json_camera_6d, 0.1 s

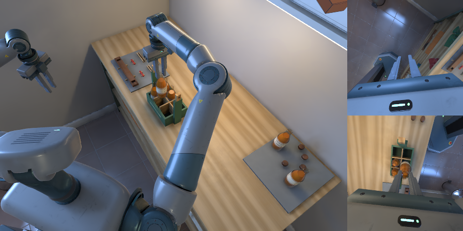R -62 -195 1020, 0 56 83, -85 43 -29, 25. L -580 -132 1019, 0 56 83, 35 -78 52, 24. Base. Camera 1034, 0 -56 -83
{"right": {"position": [-0.062, -0.195, 1.020], "rotation": [0.522, 0.708, -0.476, -0.853, 0.430, -0.295], "gripper": 0.025}, "left": {"position": [-0.580, -0.132, 1.019], "rotation": [-0.937, -0.291, 0.192, 0.349, -0.778, 0.523], "gripper": 0.024}, "base": [0.000, 0.000, 0.000]}

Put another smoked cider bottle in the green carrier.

{"right": {"position": [-0.070, -0.189, 1.046], "rotation": [0.522, 0.710, -0.474, -0.853, 0.431, -0.294], "gripper": 0.000}, "left": {"position": [-0.579, -0.132, 1.019], "rotation": [-0.937, -0.292, 0.192, 0.349, -0.778, 0.522], "gripper": 0.024}, "base": [0.000, 0.000, 0.000]}
